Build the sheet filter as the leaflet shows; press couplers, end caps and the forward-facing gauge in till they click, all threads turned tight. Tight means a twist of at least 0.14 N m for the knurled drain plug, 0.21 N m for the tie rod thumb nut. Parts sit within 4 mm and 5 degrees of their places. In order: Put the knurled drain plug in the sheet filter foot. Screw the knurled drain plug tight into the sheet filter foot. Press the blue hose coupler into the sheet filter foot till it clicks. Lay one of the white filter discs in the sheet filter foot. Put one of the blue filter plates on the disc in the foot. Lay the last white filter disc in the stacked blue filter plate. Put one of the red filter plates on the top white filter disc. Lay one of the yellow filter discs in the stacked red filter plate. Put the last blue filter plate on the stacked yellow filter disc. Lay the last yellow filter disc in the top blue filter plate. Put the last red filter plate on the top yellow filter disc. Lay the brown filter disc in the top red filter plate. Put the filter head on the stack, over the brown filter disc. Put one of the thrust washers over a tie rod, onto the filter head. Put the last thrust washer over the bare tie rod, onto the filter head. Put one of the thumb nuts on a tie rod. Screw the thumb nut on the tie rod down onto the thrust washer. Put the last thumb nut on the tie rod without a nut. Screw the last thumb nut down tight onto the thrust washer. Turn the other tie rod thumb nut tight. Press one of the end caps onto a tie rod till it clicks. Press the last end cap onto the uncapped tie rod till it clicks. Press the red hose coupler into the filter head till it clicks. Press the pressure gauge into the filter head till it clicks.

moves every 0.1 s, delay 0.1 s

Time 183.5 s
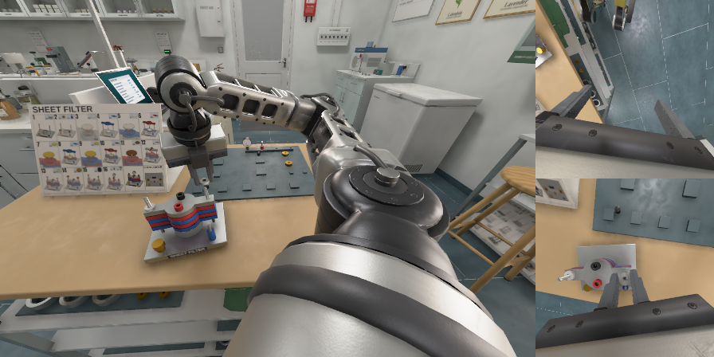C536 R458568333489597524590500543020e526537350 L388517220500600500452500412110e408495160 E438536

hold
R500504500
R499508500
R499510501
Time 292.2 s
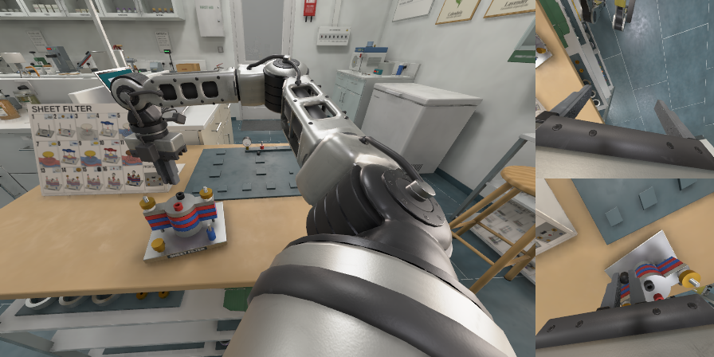C536 R432575341500600501599500490014e505519347 L388517221500600500452500412110e409494160 E438536

R490483468500481500500
R490484467499481500500
R492490471499484500500
R494498480500489500500
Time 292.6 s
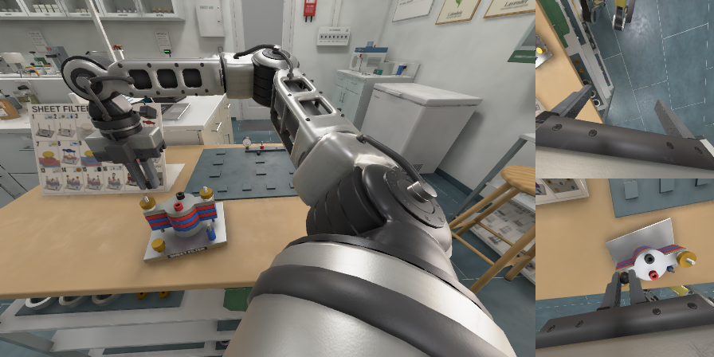C536 R428568328500600500598500518014e499515344 L388517221500600500452500412110e409494160 E438536

R497503489500493500500
hold
hold
hold
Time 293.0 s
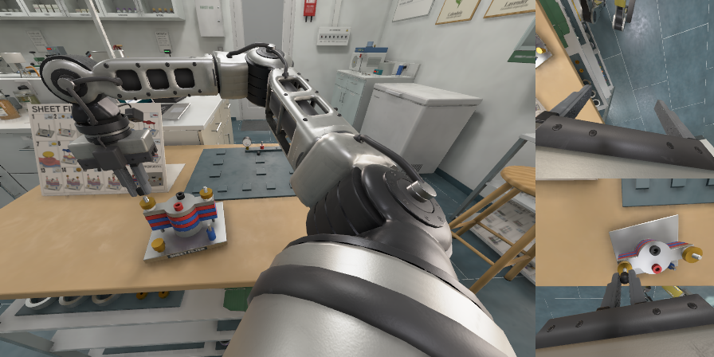C536 R427568323500600500597500526014e496515343 L388517221500600500452500412110e409494160 E438536

R500504501
R500508501
R500511501
R500512501e501500500
R500512500e501500500
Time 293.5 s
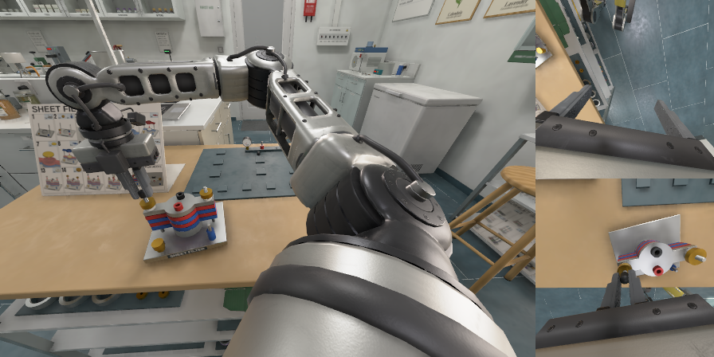C536 R427571324500600500597500526014e496516344 L388517221500600500452500412110e409494160 E438536

R500514501e500504501
R500508501
hold
hold
R500505501
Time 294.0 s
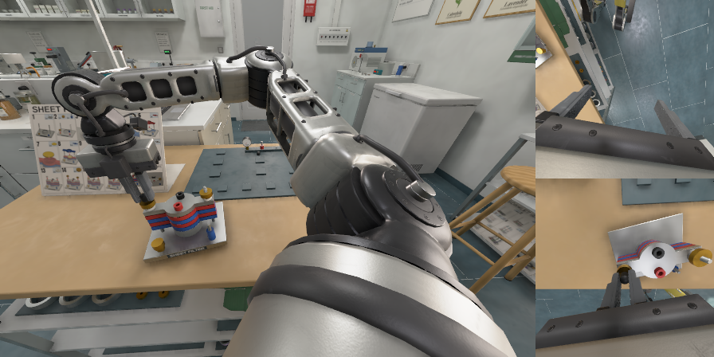C536 R427573324499600500597501526014e496516344 L388516221500600500452500412110e409494160 E438536

R500502501
R500499501
R500497501
hold
hold
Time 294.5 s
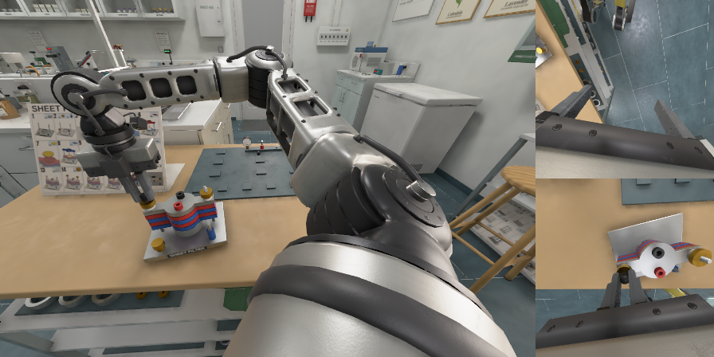C536 R427572323500600500597500526014e496516343 L388516220500600500452500412110e409494160 E438536

R500500500500500500500
hold
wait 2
R500500500500500500515
hold
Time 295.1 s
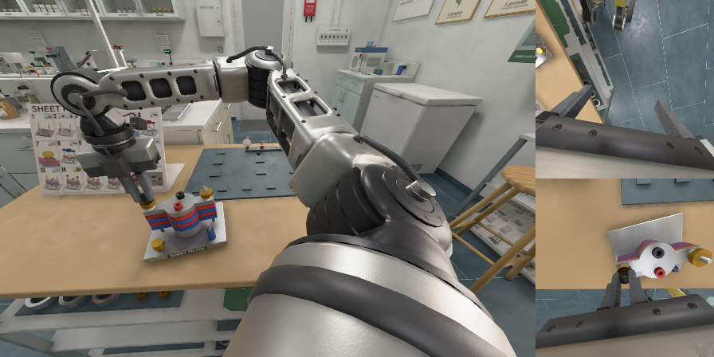C536 R427573323500600500597500526015e496516344 L388516221500600500452500412110e409494160 E438536

hold
hold
R501496501
R501487504502500501500
R505483512503500501500
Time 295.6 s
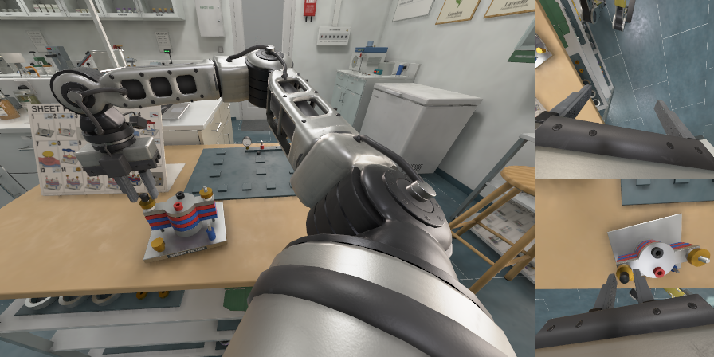C536 R427571324500600500597500526029e496516343 L388516221500600500452500412110e409494160 E438536

R514490529504499501500
R522500543504499501500
R526506549505499502500
R527509549506499502500
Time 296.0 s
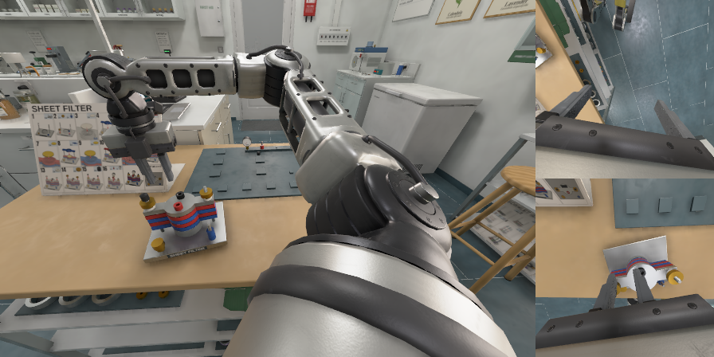C536 R434568337498600506596501527029e504516346 L388516220500600500452500412110e409494160 E438536

R527511549506499501500
R526513549505499501500e530510504
R526513549505499501500
R526513549506499501500
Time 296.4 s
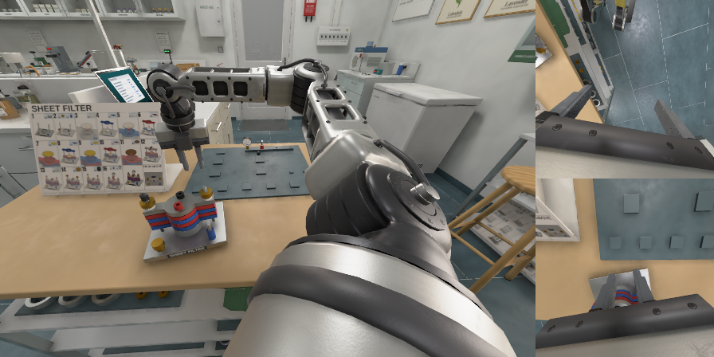C536 R446573359495599514596501528029e519521349 L388516220500600500452500412110e409494160 E438536

R526514549506499502500
R526514549506499502500
R525514549506499502500
R525514549506500501500
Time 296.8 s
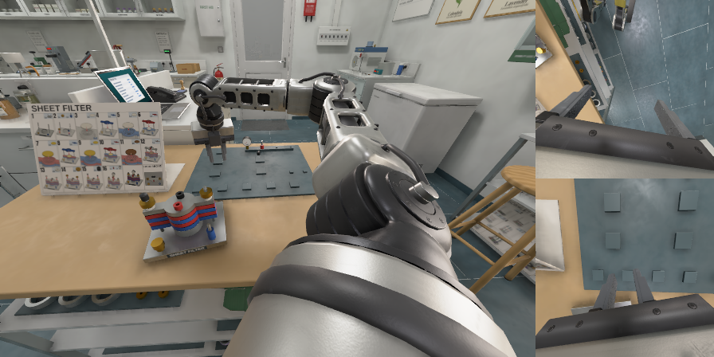C536 R457579380493597522595501530029e530527349 L388516221500600500452500412110e409494160 E438536

R526513549506500501500
R526513549506499502500
R526514548505499502500e509504498
R526514548506499502500
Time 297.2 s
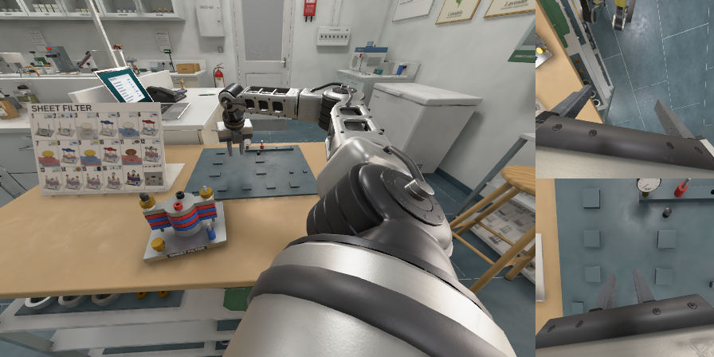C536 R470586403490595530595500531029e536531348 L388516220500600500452500412110e409494160 E438536

R525512549506499502500
R525514549506499502500
R524513548506499502500
R522511543505499502500
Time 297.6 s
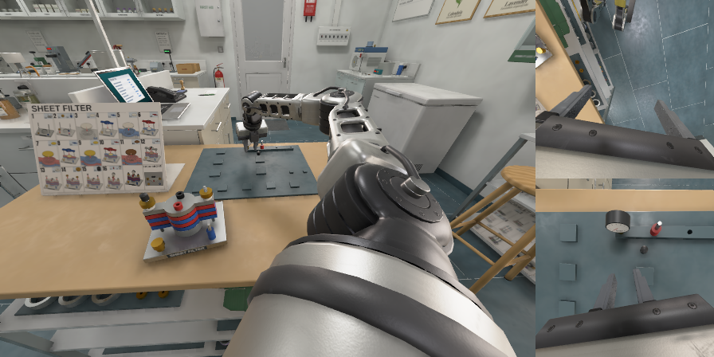C536 R480591422487592537595500533029e536533349 L388516220500600500452500412110e409494160 E438536

R515508532504500502500
R509505520503500501500
R503502509
hold
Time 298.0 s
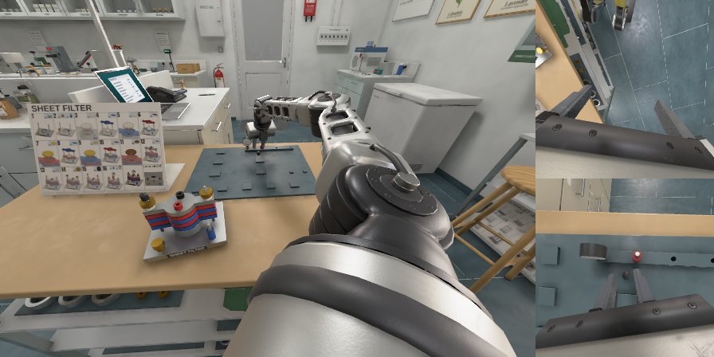C536 R487594434486590541594500533029e531535350 L388516220500600500452500412110e409494160 E438536

hold
hold
hold
R499509500
R499517499
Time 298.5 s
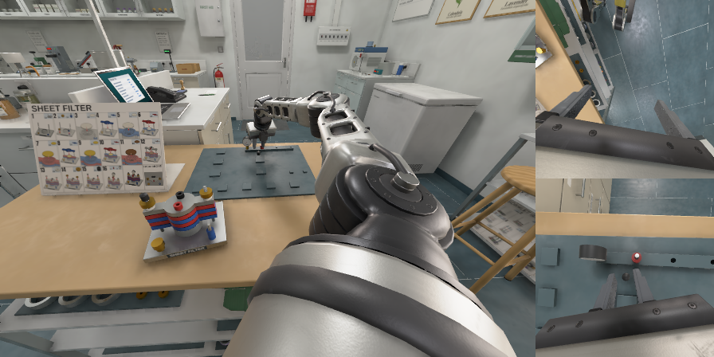C536 R486594434486590541594500533029e531535350 L388516220500600500452500412110e409494160 E438536

R500520500
R500516500
R500509500
hold
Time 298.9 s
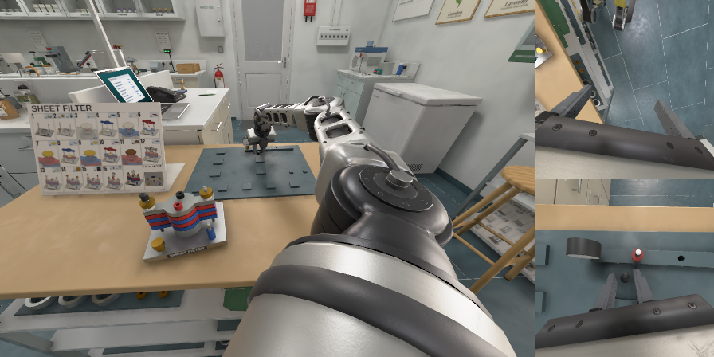C536 R486601434486590541594500533029e529537350 L388516221500600500452500412110e409494160 E438536

hold
hold
R500500500500500500470
hold
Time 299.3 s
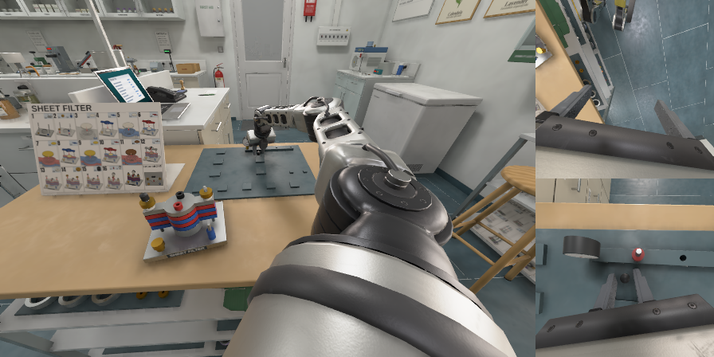C536 R486602434486590541594500533015e529537350 L388516221500600500452500412110e409494160 E438536

hold
hold
R499497498
R498490495
R496485488
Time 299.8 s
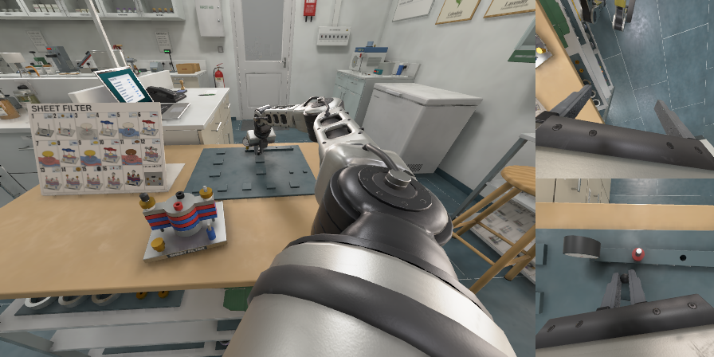C536 R486602434486590541594500533015e529537350 L388516221500600500452500412110e409494160 E438536

R493484480500499500500
R491486476
R491489476
R490490473499499500500
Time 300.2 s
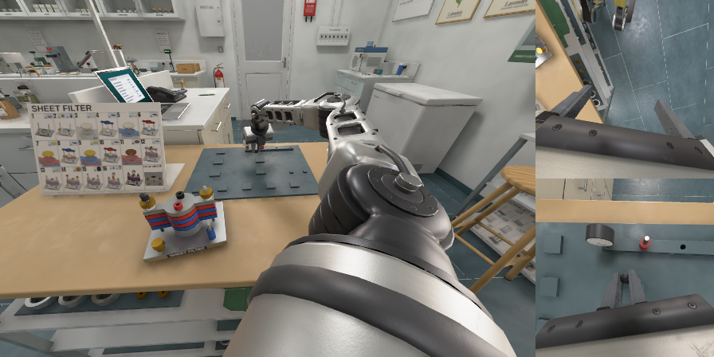C536 R483595426485590542594499534015e537535349 L388516220500600500452500412110e409494160 E438536

R487487466
R487487466
R491490474500499500500
R492491477
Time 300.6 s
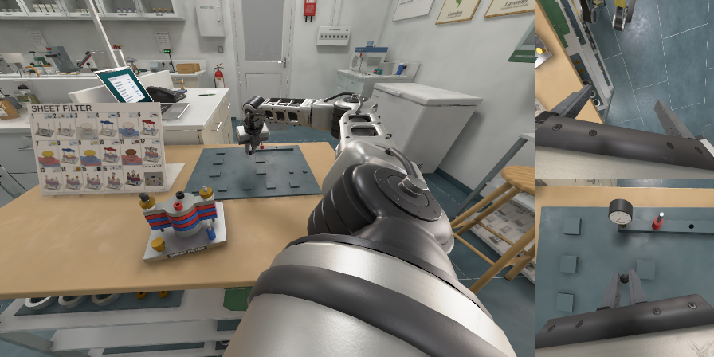C536 R478590413485590541594500535015e543535347 L388516221500600500452500412110e409494160 E438536

R489489470
R487487466500499500500
R488488469
R490490473499499500500
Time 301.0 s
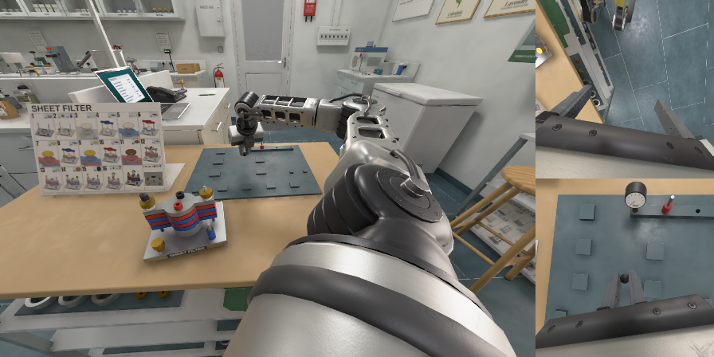C536 R473585401484590542593500536015e547536346 L388516221500600500452500412110e409494160 E438536

R491491476499499500500
R490489473
R487486466500499500500
R487487466
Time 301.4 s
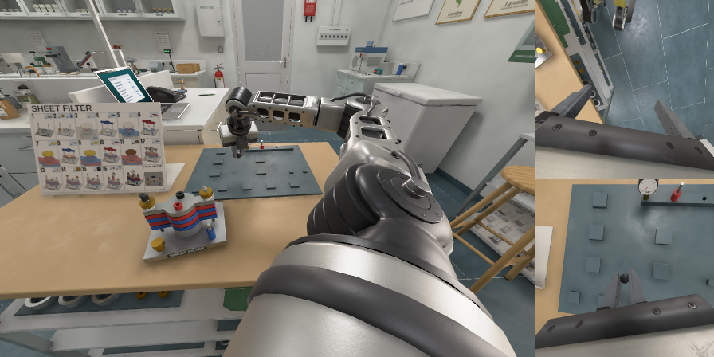C536 R469581389484590541593500537015e547536345 L388516221500600500452500412110e409494160 E438536

R490491474499499500500e494494501
R491492476e494493501
R488488470500499500500e491492502
R487486466e489491503
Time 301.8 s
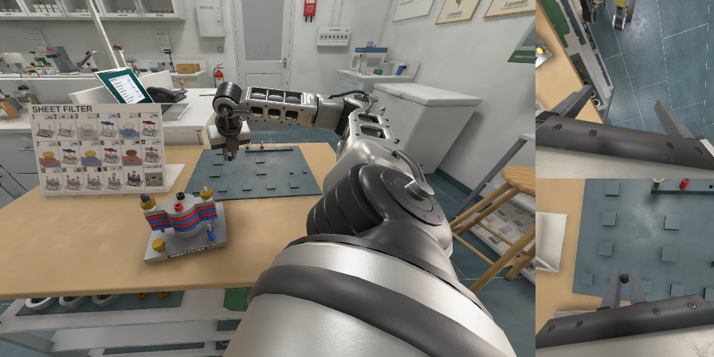C536 R464577377483590540592500538015e545534346 L388517221500600500452500412110e409494160 E438536

R489488469500499500500
R491491473499499500500
R492491475
R493489470500499499500
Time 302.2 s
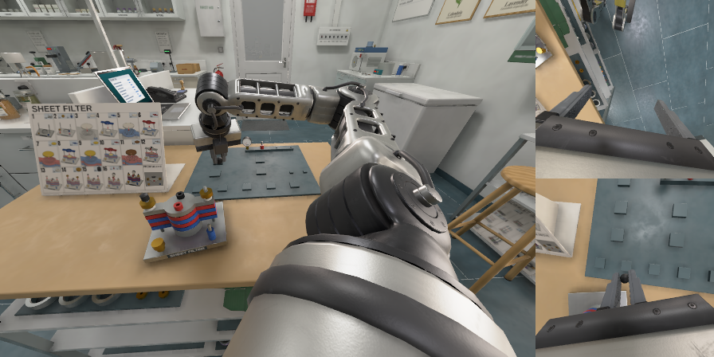C536 R459571363482590541592500539015e540530347 L388516220500600500452500412110e409494160 E438536

R495487460
R497488460500499500500
R499492470
R501495474499499500500
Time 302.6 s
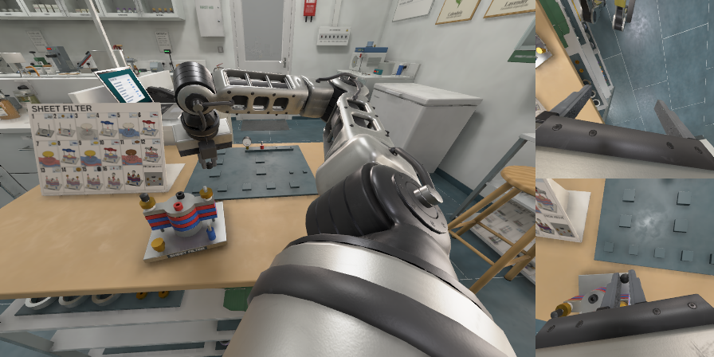C536 R457566348482590541591500541015e535526348 L388516221500600500452500412110e409494160 E438536

R502496469e492489500
R502500470500499500500
R502507478
R501510488
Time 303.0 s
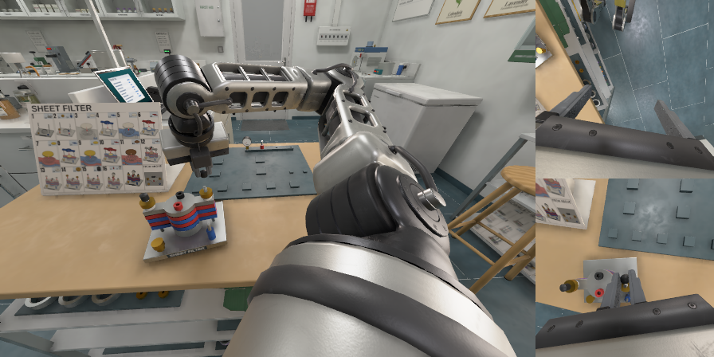C536 R457564336481590540591500542015e531522348 L388516220500600500452500412110e409494160 E438536

hold
hold
hold
R500504501
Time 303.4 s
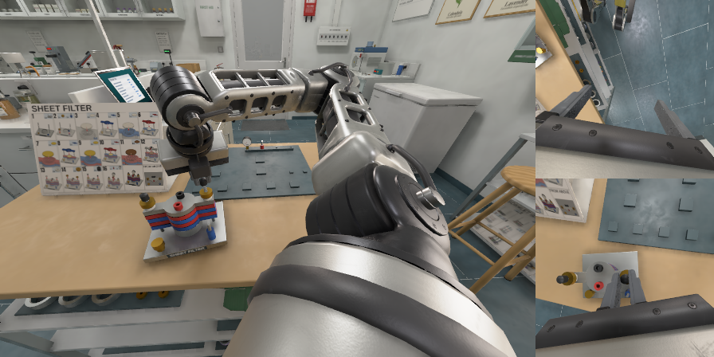C536 R458567333482590540591500542015e529522348 L388516221500600500452500412110e409494160 E438536

R500508501
R500511501
R500511500500499500500
R500511500
